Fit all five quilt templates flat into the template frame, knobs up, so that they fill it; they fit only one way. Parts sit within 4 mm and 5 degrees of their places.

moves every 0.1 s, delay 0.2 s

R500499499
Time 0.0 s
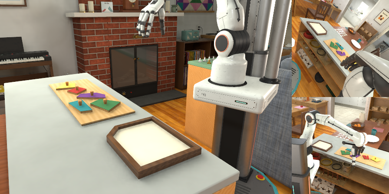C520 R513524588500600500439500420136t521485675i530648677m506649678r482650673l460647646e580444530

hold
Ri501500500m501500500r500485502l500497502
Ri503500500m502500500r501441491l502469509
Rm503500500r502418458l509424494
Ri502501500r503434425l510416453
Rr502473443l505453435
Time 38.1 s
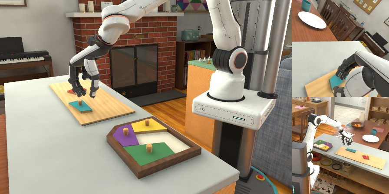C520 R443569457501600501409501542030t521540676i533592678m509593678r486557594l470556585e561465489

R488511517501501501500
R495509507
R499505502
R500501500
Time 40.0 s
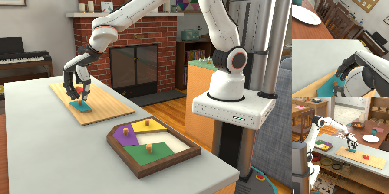C520 R433579469500600501410500543024t521544676i533589678m509589678r486557594l470556585e552468490

Rt500504500i500496500m500495500
Rt500504500i500496500m500495500
Rt500504500i500496500m500495500
Rt500504500i500496500m500494500
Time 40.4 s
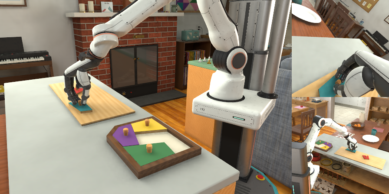C520 R433582469500600500410500543014t522548676i533584678m509583678r486557594l470556585e551469490

Rt500499500i500496500m500500499
Ri500495500
Ri500495500
R501498500t500505499i500500499m500497499l500500499
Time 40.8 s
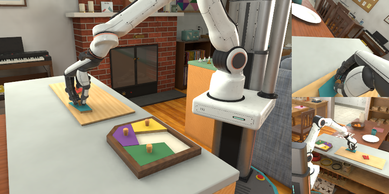C520 R433582470500600500410500543008t522550677i534579678m509579679r486557594l470556585e551469490

R501495500t500509498i499499499m500495499r500501497l501500497
R501490500i499500499r500500496l501501496
R504479498500497500500i499498499r500500496l501501496
R509469493500492500500m500495498r500500496l501501496
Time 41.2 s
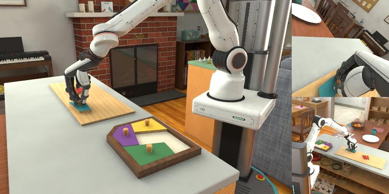C520 R433582469500600500410500543006t522550677i534578678m509579678r486557593l470556584e552469490

R519470485500482501500t500507498r500500496l500501497
R529478477500473501500r500501496l500501497
R533488475500470501500r500501496l500501497
R532495474500470501500t500509497i500497499m499494497r500501496l500501497
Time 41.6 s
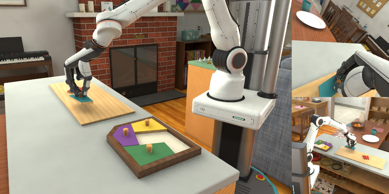C520 R437571466499600500405499530006t522551677i533578677m509579678r486557587l470557578e560465493

R529500477500472500500r499501496l500501497
R525500480500476500500r499501497l500501497
R522499482499478500500r499502498
R521499483499480500500
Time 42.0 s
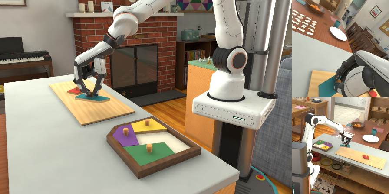C520 R450569455497600502401497487005t522552676i534578677m509578678r486558582l469559574e572460497

R520500484499481500500
R521500483499481500500t499508498r500502499
R522500482500480500500
R523500481500478500500
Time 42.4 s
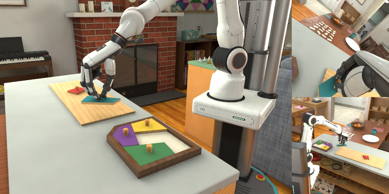C520 R459568448495600502410496457005t522552676i534578677m509578678r486560580l469559573e577459499

R525500480500476500500
R527499478500474500500
R530499476500472500500
R533500473501469499500
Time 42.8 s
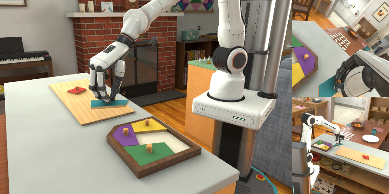C520 R469569440493600502429496430005t522552676i534578677m509578678r486561579l469559572e580458499

R534500472502467499500
R534500471502466500500
R535500471501466500500
R535500472502467499500
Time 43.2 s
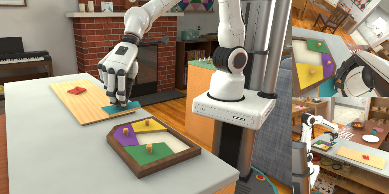C520 R483569429491600502468499405005t522552676i534578677m509578678r486561579l469559572e579458499

R535500472503467499500
R535500471503466499500
R535501471503466499500
R535501471503467499500
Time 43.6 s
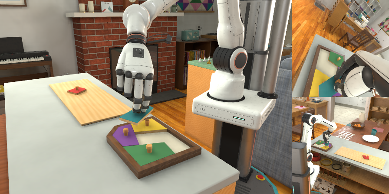C520 R498568417488599501518503402005t522552676i534578677m509578678r486561579l469559572e576459495

R534502473504469499500
R532506475504470499500
R526511480503476499500
R518515486502484499500t498508497m500493497
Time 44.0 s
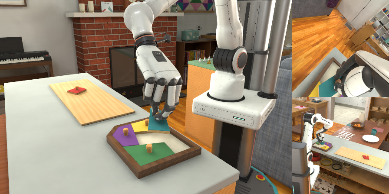C520 R513569405486599500563509423005t522552676i534578677m509578678r486561579l469559572e571462487

R510514493501491499500
R504510498
R501505501
Rt498507498i499499499m500494497
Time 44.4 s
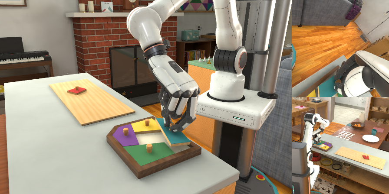C520 R522575398486599500581512443005t522551676i534577677m509578678r486561579l469559572e568465479

Rt498506499i499500500m500495498
hold
Ri500499500
Rt499506498
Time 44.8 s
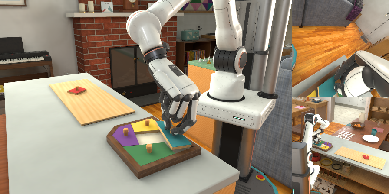C520 R522576398487599500581511443005t521551676i533578677m509578678r486561579l469559572e567465479

hold
R500499501
hold
hold
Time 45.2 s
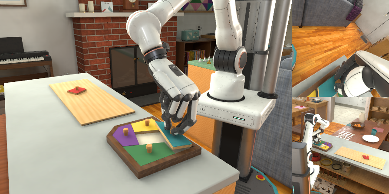C520 R522576398487599500581511443006t521551677i534578678m509578678r486561579l469559572e567465479

R499499502500497499500
R498499503500494499500
R498500503500494499500
R499500502500496499500t500508498m499494497
R500502502t500507498
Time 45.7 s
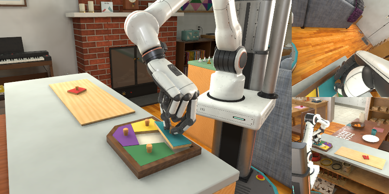C520 R521576399487599500584510447006t521551676i534578678m509578678r486561579l469559572e566466478

R501504502t500506498m499495497
R501505501
R501504500m500496498
R503503500
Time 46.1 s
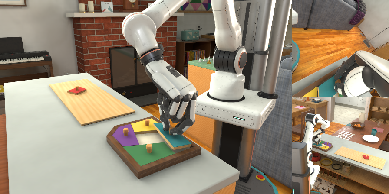C520 R521577399488599499586510450005t521551676i534578678m508577677r486561579l469559572e565466477

R505501500
R503501500499500498500
R499502500499500495500
R496504501500500493500
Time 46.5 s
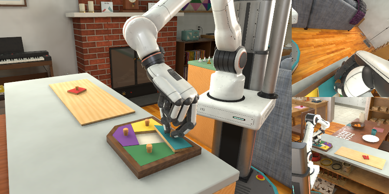C520 R522579399488599499586510450005t522551676i534578678m509577677r486561579l469559572e565467477

R497504501500500493500
R497504501500500494500t500508498i499498499m500495498
R497503501500500494500t500507498m500496498
R498501501t500506499
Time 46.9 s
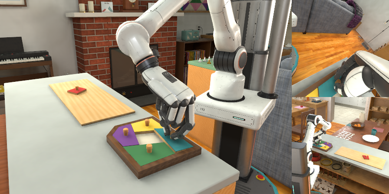C520 R521581399497600499586502450005t521551676i534578678m509577677r486561579l469559572e560469474

hold
R500500501t500507498
Rt500506498
Rt500505499i500498500m500497499
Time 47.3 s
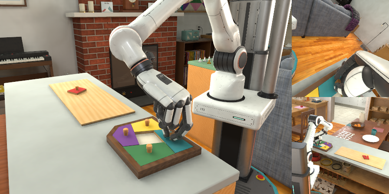C520 R521582399503600499586497450006t522551677i534579678m509578677r486561579l469559572e557472473

Rt500502500i500499500m500499500
R500499501t500499500i500501500m500501500
Rt500499500m500501500
R500498501t500498500i500502500m500502500
R501495501t500497500i500502500m500503500
R500489502t500494500i500506500m500508500r500499502l500499502
R496479506500502500500t500491500i500510500m500512500
R490472513500504500500t500493500i500509500r500497508l501497507
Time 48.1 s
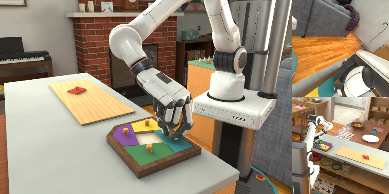C520 R521580399503600499586497450012t521548677i534582678m509581677r486561579l469559572e557471473

R480475525500508500500m500505501r500498505l501499504
R471483536501511500500t500499500r500499503l501498507
R466492542501513500500r500498505l501499506
R465497544501514500500l501498504
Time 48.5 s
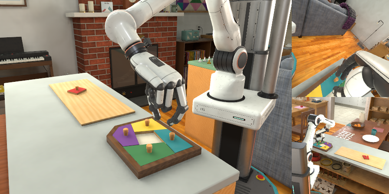C520 R514570406502600499582498442030t521540677i534592678m509592678r486558586l469557578e559468478

R465499544501514500500r500499504l501500502
R466500544501513500500r500500503
R466500543502513500500r500501502
R466500543502514501500r500501502
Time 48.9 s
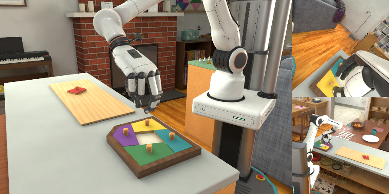C520 R498569425503600498568497427031t521540677i534592678m509592678r486556592l470555584e557467487

R465500544501514501500
R465499544501513501500
R465499543502513501500
R465500543502514501500
